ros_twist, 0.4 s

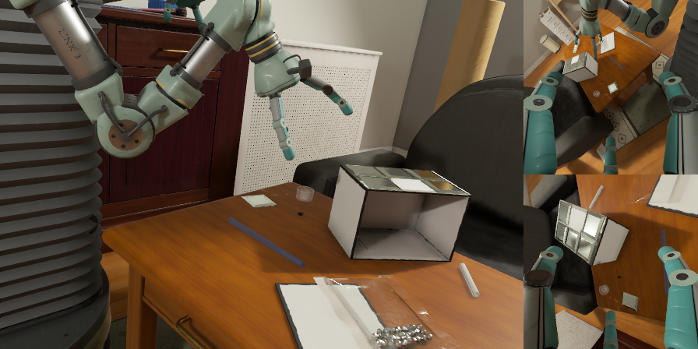R 488 -404 221, 49 -32 -81, -62 53 -58, 142, tips 0 -82 147, 71 41 147, -71 41 147. L 513 19 381, -13 -78 -61, -98 20 -4, 142, tips 0 82 147, 71 -41 147, -71 -41 147. Camera -84 -923 389, 64 69 -33, 76 -64 13

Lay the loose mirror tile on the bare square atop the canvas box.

right_twist: {linear: {x: -0.021, y: 0.102, z: -0.067}, angular: {x: 0.08, y: 0.10, z: 0.33}}
right_gripper: {position: 0.142}
right_thumb: {thumb_x: 0.000, thumb_y: 0.000, thumb_z: 0.000}
right_index: {index_x: 0.000, index_y: 0.000, index_z: 0.000}
right_middle: {middle_x: 0.000, middle_y: 0.000, middle_z: 0.000}
left_twist: {linear: {x: 0.000, y: 0.000, z: 0.000}, angular: {x: 0.00, y: 0.00, z: 0.00}}
left_gripper: {position: 0.142}
left_thumb: {thumb_x: 0.000, thumb_y: 0.000, thumb_z: 0.000}
left_index: {index_x: 0.000, index_y: 0.000, index_z: 0.000}
left_middle: {middle_x: 0.000, middle_y: 0.000, middle_z: 0.000}
